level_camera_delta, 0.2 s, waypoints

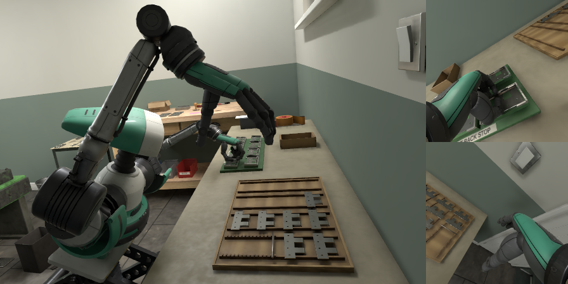R 20 130 520, -1 100 0, 99 1 -17, 96, tips 15 -12 123, 21 106 124, 4 106 125, -13 107 122, -28 104 102. L 45 431 1288, 11 97 -21, -97 15 19, 3, tips 18 -34 106, 18 -60 108, 7 -44 73, -10 -41 62, -22 -39 58. Base. Camera 1304, -3 25 97, 99 13 0

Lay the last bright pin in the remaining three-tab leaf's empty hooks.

R500500500 L507500496t500500500i500500500m500500501r500500502l501500501 B500500500
